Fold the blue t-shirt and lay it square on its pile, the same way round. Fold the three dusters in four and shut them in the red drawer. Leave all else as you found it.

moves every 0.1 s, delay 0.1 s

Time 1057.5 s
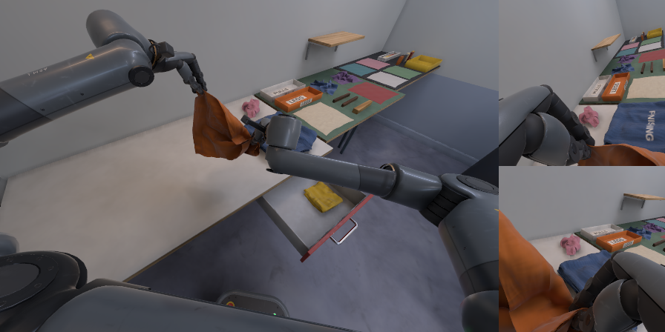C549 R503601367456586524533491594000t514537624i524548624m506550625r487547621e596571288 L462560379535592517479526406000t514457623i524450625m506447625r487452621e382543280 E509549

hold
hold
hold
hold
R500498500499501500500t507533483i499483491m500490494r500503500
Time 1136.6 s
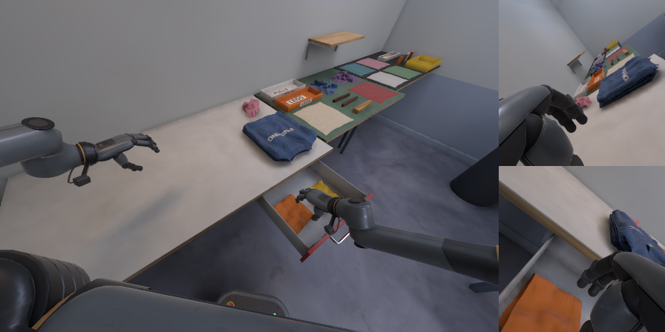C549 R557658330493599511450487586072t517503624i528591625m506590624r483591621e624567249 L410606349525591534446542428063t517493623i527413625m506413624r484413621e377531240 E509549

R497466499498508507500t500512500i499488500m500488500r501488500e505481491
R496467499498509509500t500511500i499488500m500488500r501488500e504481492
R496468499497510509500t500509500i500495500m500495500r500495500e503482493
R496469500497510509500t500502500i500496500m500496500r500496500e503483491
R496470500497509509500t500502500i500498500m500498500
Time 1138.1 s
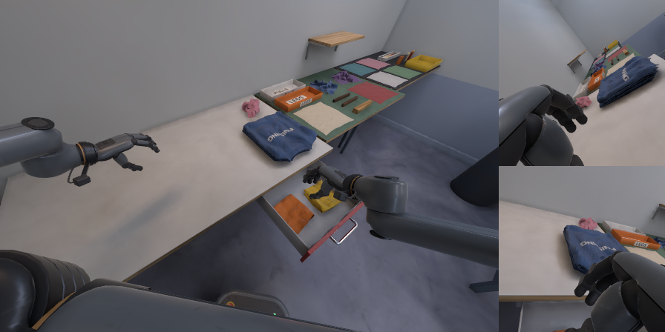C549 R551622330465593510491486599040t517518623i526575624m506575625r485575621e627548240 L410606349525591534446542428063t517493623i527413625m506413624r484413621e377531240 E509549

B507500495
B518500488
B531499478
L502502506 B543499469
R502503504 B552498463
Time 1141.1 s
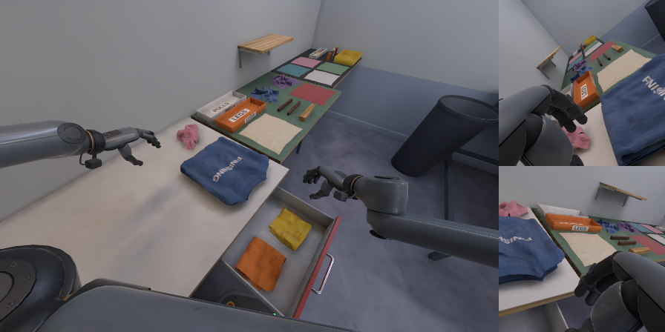C549 R551622330465593510491486599040t517518623i526575624m506575625r485575621e627548240 L410604354512596524454527416063t517493623i527413625m506413624r484413621e379525244 E509549

L505496513494491505500e504492515
L505497513493490506500
L504497515493490506500
L503497517493489506500
L503498516492489507500
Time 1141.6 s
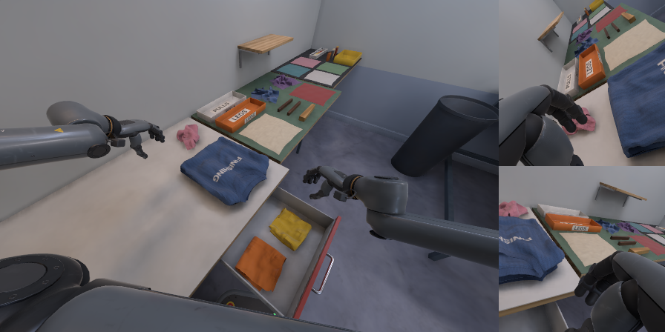C549 R551622330465593510491486599040t517518623i526575624m506575625r485575621e627548240 L413602362498599510468509406063t517493623i527413625m506413624r484413621e379525254 E509549

L504498516492490507500
L504498516493490506500
L504499516493490506500
L504500517494490505500
L504501516500489502500
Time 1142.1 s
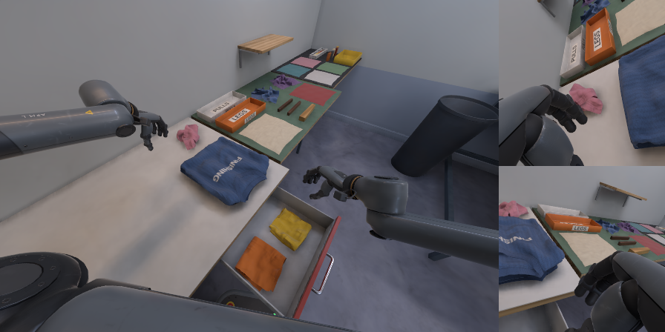C549 R551622330465593510491486599040t517518623i526575624m506575625r485575621e628548240 L414602369487599496485494401063t517493623i527413625m506413624r484413621e379534265 E509549

L504503516506488499500
L503505515508488498500
L503507516508489498500
L504510518507489498500
L505512518507488498500
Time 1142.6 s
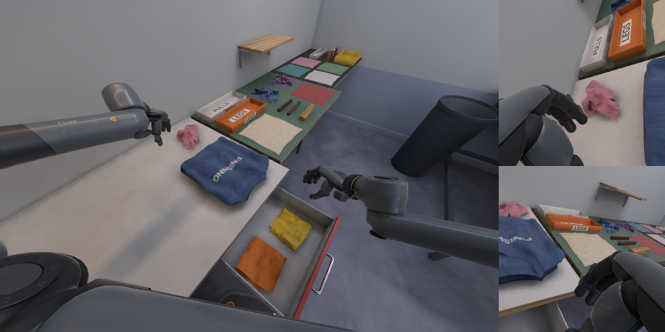C549 R551622330465593510491486599040t517518623i526575624m506575625r485575621e628548240 L417605379489599503506503400063t517493623i527413625m506413624r484413621e380541273 E509549

L505513518508488498500
L505514518508488498500
L505515517508488498500
L505516517508489499500t500496500i500504500m500504500r500504500
L505518518509492500500t500492500m500502500
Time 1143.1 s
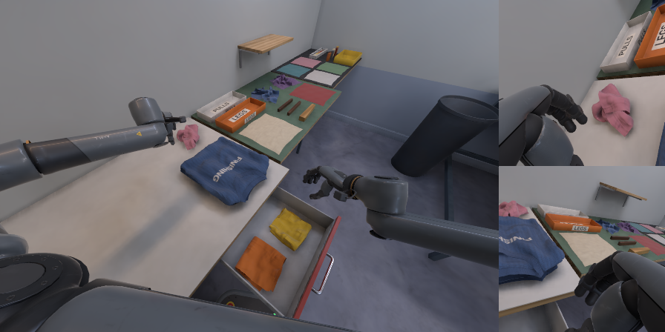C549 R551622330465593510491486599040t517518623i526575624m506575625r485575621e628548240 L419612389491599514529516406063t517493623i527414625m506413624r484413621e383552281 E509549

L506521518511495502500t500498500i500501500r500501500
L507525517511496503500t500499500i500501500m500501500r500501500
L507529517511496502500t500501500
L507530518511496502500
L507527514510496502500
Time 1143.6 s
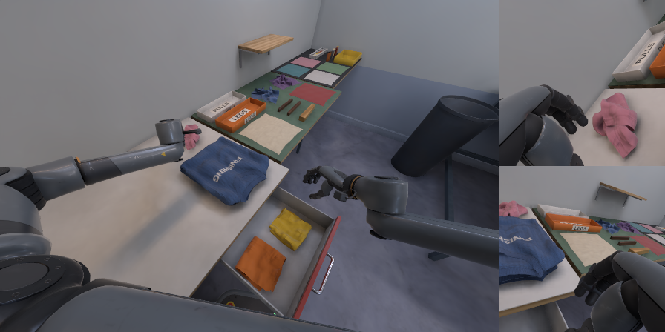C549 R551622330465593510491486599040t517518623i526575624m506575625r485575621e628548240 L423627400485593533537536414056t517489623i527417625m506416624r484417621e391570289 E509549

L504515507
L501504502
hold
hold
hold
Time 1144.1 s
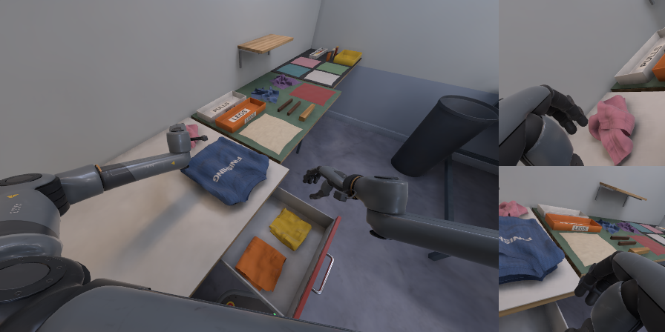C549 R551622330465593510491486599040t517518623i526575624m506575625r485575621e628548240 L424631402483591537538540417056t517489623i527417625m506416624r484417621e393574290 E509549

hold
hold
hold
L498499500
L497500499 B501500498
R502500499 L496500497 B501500495
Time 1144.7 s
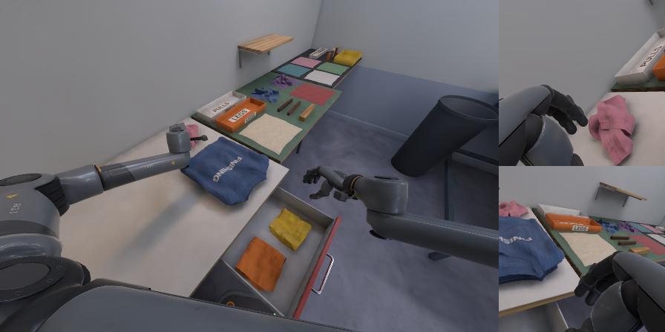C549 R551622330465593510491486599040t517518623i526575624m506575625r485575621e628548240 L424631402483591537538540417056t517489623i527417625m506416624r484417621e393574290 E509549

R504500498500501500500 L496500496500499500500 B502500492
R505500497 L495500495 B503500488
R506500497500502500500 L493500494500499500500 B503500485
R506500498 L490500493500498501500 B504500483
R505500497500501500500 L486499490500498501500e492493493 B505500482
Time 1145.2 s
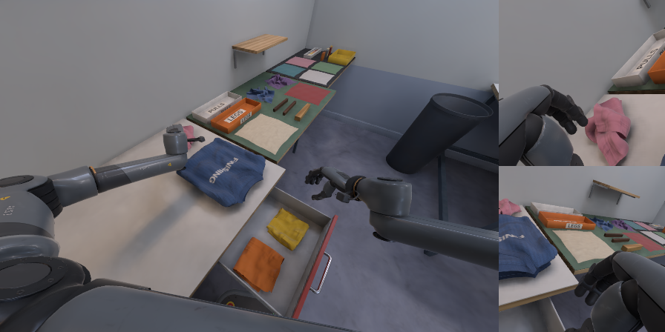C549 R553622329465593510493486599040t517518623i526575624m506575625r485575621e628547238 L421631400483592537539540417056t517489623i527417625m506416624r484417621e391573288 E509549

R503500498 L482500487500497500500e489489490 B505500481
R503500499500501500500 L478500486500497500500 B505500479
R503500498 L477500484500497500500 B505500478
L477499483500496500500 B506500477
R502500499 L476500483500496500500 B506500477
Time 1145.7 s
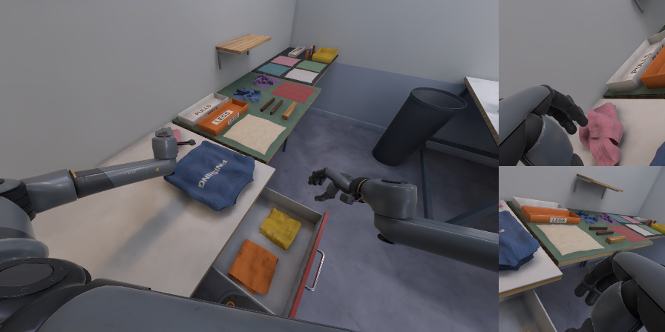C549 R555622328465593511494486599040t517518623i526575624m506575625r485575621e628546236 L411631393481591536543541420056t517489623i527417625m506416624r484417621e386568282 E509549

L475500482500496500500 B506500477
R501500500500501500500 L475500481500496500500 B506500477
L475500481500496500500 B506500478
R499500500500500500500 L476500481500496500500 B505500479
R498500501 L477500481500496500500 B505500480
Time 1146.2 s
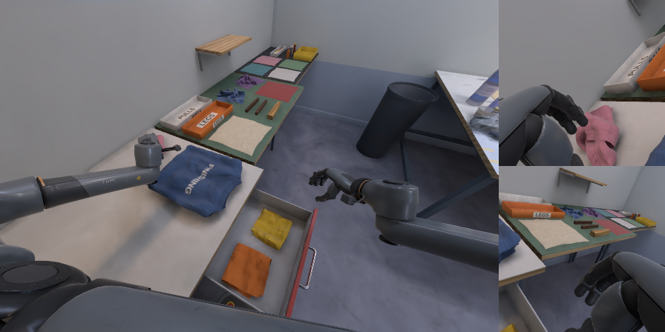C549 R556622327465593511495486599040t517518623i526575624m506575625r485575621e628546235 L396631382478591534550541424056t517489623i527417625m506416624r484417621e379560273 E509549

R498500501 L477500482500496500500 B505500482
R497500501500499500500 L479500483500496500500 B504500484
R496500502 L481500484500496500500 B503500487
R496499502500499500500 L483500485500497500500 B503500489
R496499501500499500500 L486500487500498500500 B502500492
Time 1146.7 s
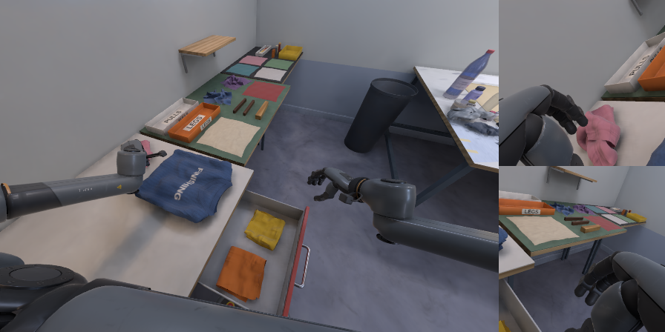C549 R554622328465593511494486599040t517518623i526575624m506575625r485575621e628547237 L385631372476591533556541428056t517489623i527417625m506416624r484417621e376553266 E509549

R496500502500499500500 L488500490499498500500 B501500494
R495500502500499500500 L491500493499498500500
R495500502500498500500 L493500494
R496500502 L494500495500499500500
R497500502 L495499497
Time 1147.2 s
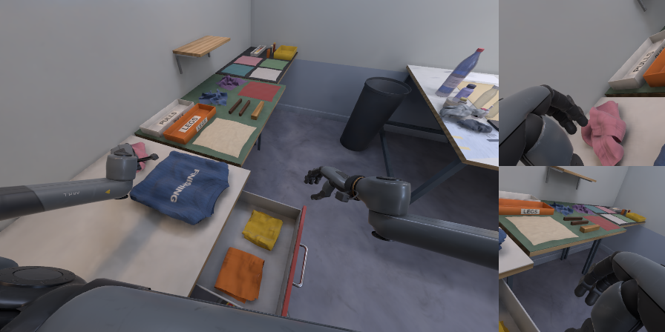C549 R552622329465593510491486599040t517518623i526575624m506575625r485575621e628547239 L380631368475592531558540429056t517489623i527417625m506416624r484417621e376550264 E509549

hold
hold
L492508511501504501500t500502500i500499500m500499500r500499500
L485517521503508502500i500498500r500498500
L484520521504510502500t500502500
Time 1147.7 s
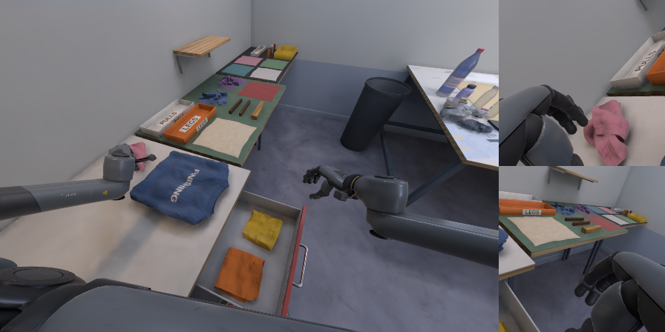C549 R551622330465593510491486599040t517518623i526575624m506575625r485575621e627548240 L376633370475591533555542427057t517490623i527417625m506416624r484416621e376553265 E509549

L487519517503510502500t500502500i500498500m500498500r500498500
L492517511503509502500
L496515507503508501500
L497513505503507501500
L498512505502506501500
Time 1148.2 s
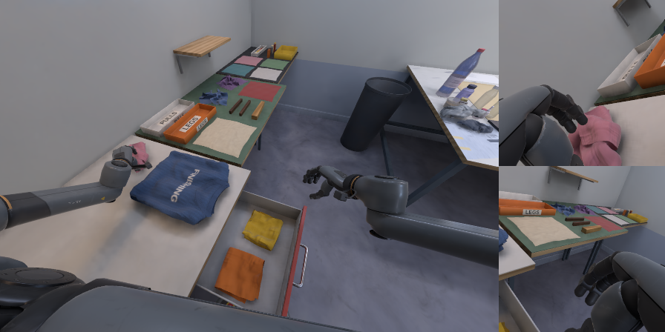C549 R551622330465593510491486599040t517518623i526575624m506575625r485575621e628548240 L372641377478588541542547422061t517492623i527415625m506414624r484414621e377561265 E509549

R500500500 L499511504502506501500
L499509502503506501500
L500506500
hold
hold
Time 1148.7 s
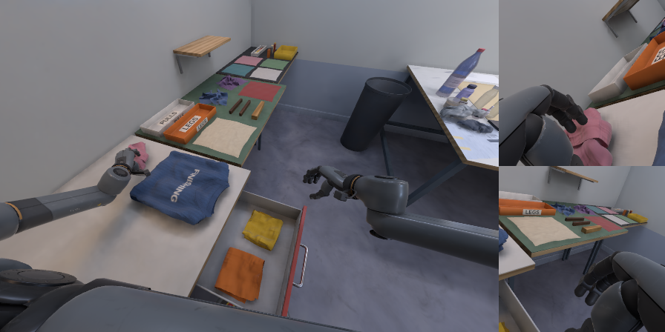C549 R551622330465593509491487599040t517518623i526575624m506575625r485575621e628548240 L371647378481587546533550420061t517492623i527414625m506414624r484414621e377567265 E509549

hold
hold
Le500505496
L499499499e500512491
L498500499e500515488
Le501517488
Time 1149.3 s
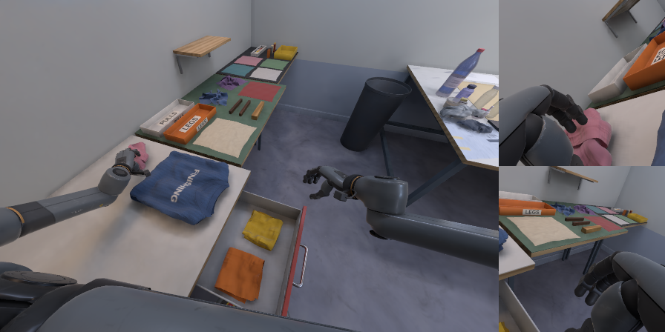C549 R551622330465593510491486599040t517518623i526575624m506575625r485575621e628548240 L371647378481587546533550420061t517492623i527414625m506414624r484414621e377569263 E509549

L499500500e503521487
Le504522487
L499500499e505522487
L499500499499500500500e507523488
L496499498500500500500t500504500i500497500m500497500r500497500e507520488
